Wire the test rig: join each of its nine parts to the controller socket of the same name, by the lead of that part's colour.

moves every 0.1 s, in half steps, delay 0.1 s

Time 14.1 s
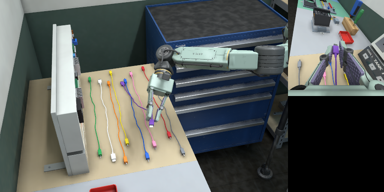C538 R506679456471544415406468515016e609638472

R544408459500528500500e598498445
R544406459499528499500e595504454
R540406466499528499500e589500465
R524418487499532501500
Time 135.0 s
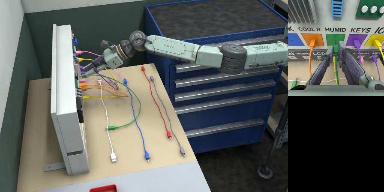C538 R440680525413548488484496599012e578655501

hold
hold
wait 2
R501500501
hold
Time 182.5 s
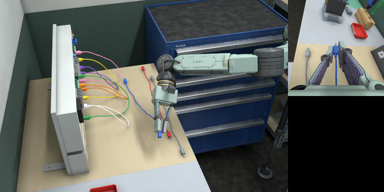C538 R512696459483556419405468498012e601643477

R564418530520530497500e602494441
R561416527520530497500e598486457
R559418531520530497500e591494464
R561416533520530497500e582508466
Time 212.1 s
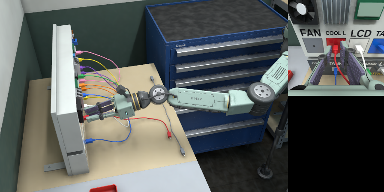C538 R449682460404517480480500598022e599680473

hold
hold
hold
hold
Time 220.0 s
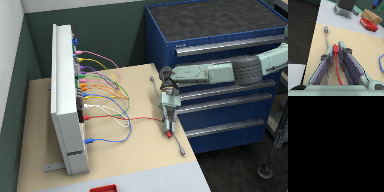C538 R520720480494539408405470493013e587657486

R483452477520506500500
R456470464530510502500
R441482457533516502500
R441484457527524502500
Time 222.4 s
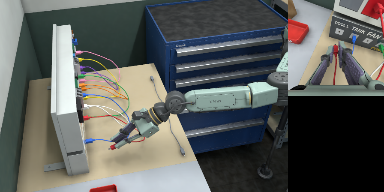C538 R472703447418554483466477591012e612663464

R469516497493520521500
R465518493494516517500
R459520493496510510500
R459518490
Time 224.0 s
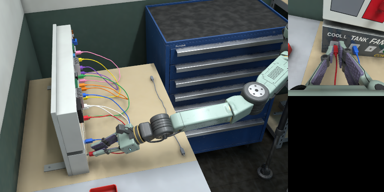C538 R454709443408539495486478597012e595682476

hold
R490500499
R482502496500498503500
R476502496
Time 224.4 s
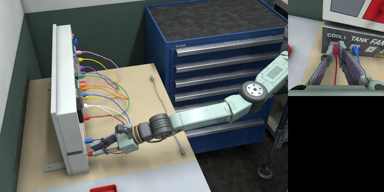C538 R452709443408539495486478597012e592682479

R477504497
R480506500
R483506500499498504500
hold
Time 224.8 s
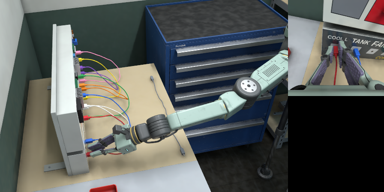C538 R451709442408540495485478597012e589682483

hold
R493502501
R500502503499500501500
R503502503
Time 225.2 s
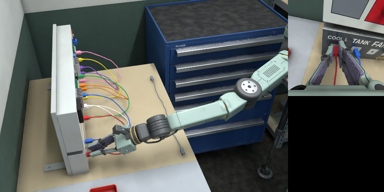C538 R451709442408539495485478596012e590682482

R501502504500500500500
hold
R501502501
hold
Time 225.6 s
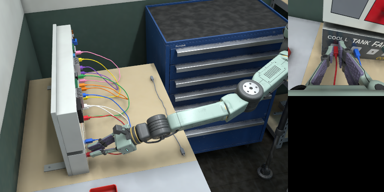C538 R451709442408538494485479597012e591682481

hold
R501502501501502499511
hold
hold
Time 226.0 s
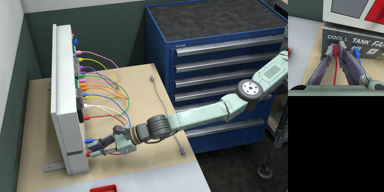C538 R451709443408539495486478596019e591682481

R501498501
R506494500
R523480500
R544466502
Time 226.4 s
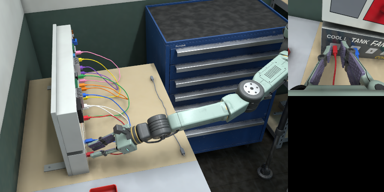C538 R453707443408539495486478597023e594682477

R565456506
R579456512500500500500
R588456520500502500500
R593454532500506500500
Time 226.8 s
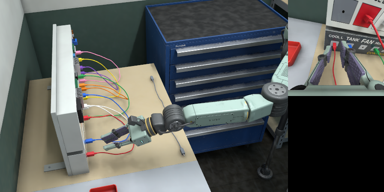C538 R466699444408539494485479597023e609675465

R589452547501514499500
R579450565503522497500
R562450579503530497500
R552452592503536497500
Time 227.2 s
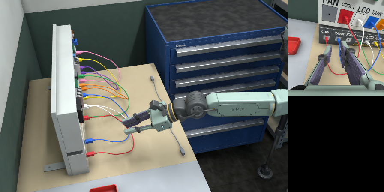C538 R485688457408540507498478597023e632665455

R541460601504540499500
R532470606504540499500
R522482610503540497500
R518490615501542499500
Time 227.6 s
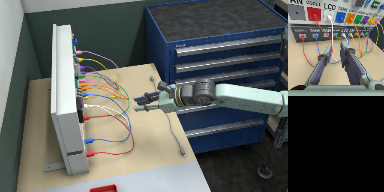C538 R492682476413541529521476595023e635670454

R511500616501542499500
R507506617503540497500
R505510616503538497500
R505512616503540497500
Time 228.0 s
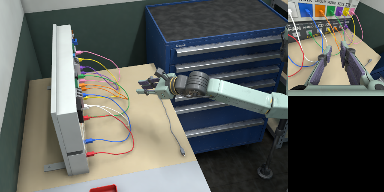C538 R495683503428542556549474583023e626678457

R505512613501540496500
R505514613501538496500
R505516610500538497500
R507524609500538497500
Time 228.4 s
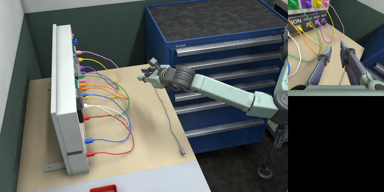C538 R496686528448543574570472565023e614682463

R509534606500538497500
R511542602501538496500
R512554595500538497500
R512560589500538497500
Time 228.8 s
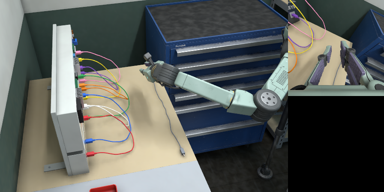C538 R498693547469544584583470546023e604686470

R514564579500536497500
R511560568500530497500
R511550551499522499500
R508536537499516499500
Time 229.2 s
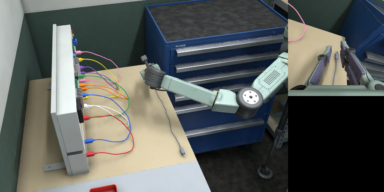C538 R501706563491544589592468525023e593692481

R504520518499510499500
R501506507
hold
hold
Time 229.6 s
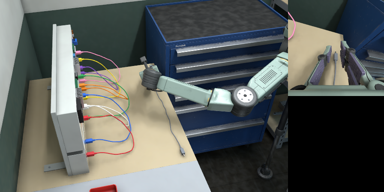C538 R502709567497545589593468519023e589693486

hold
hold
hold
R499500499
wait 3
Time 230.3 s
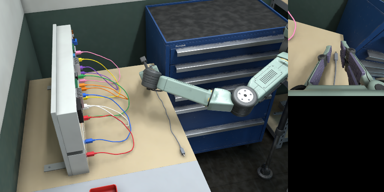C538 R501709566497545589593468519023e589693486

R507518501
R514536503
R514540503501498501500
R511532503
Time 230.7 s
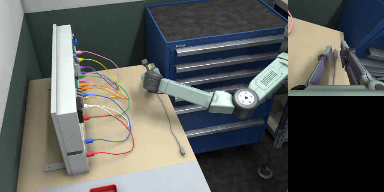C538 R503714567497545589593468519023e591695485

R510528501
R508526503
R504516501
hold
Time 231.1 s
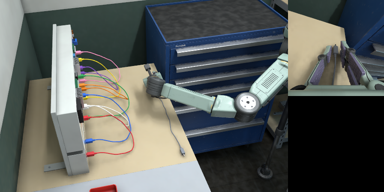C538 R505720567496544590593469520023e593699484

hold
R500500500500500500477
hold
hold
hold
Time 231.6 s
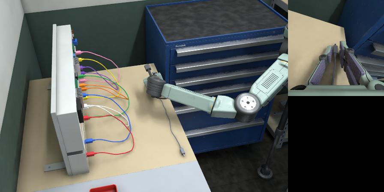C538 R505720567496544590593469520016e593700484

hold
hold
hold
hold
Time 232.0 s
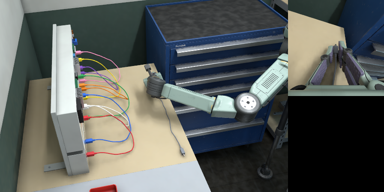C538 R505720567496544590593469520013e593700484

hold
hold
R492476491499498499500
R483450483499494499500
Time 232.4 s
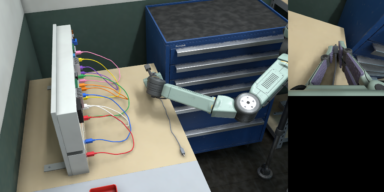C538 R505718567496544590593468520012e593699484

R482430459499484501500
R486430435500474503500e536464451
R486426415500466503500
R488430411500464503500
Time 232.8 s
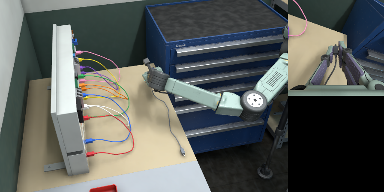C538 R502705557483545588589469533012e596693478

R488438405499464504500
R486446401499464504500
R486454395499462504500
R488464394500464503500
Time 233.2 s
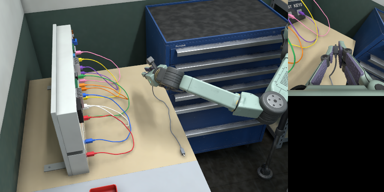C538 R499692536459545579578472556012e608686467

R486474390499464501500
R485480388497464503500
R486482387497462503500
R488482388497464503500
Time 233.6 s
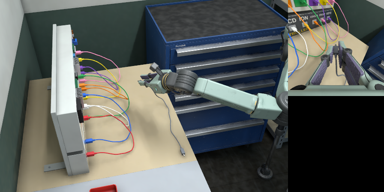C538 R496687512438545565560474576012e619681460

R486484387497464503500
R485484383496462501500
R482488388496462501500
R478494398496462501500
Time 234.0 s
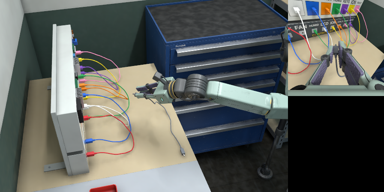C538 R492683485421545542535477591012e629674456

R465510422497464503500
R449526446499466501500
R435542469497466500500
R427554483496468499500
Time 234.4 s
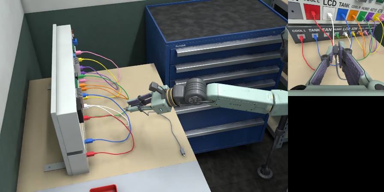C538 R482688472413545520511479597012e626668457

R426556491496470501500
R426556494496470501500
R426554497496470501500
R429550503497474500500
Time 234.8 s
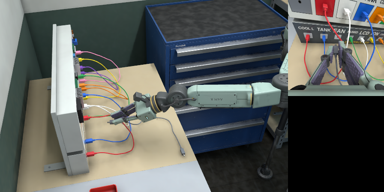C538 R469698470411545502493481598012e615663462

R439542515499482499500
R446536528499490499500
R456528532
R463522531e463514531
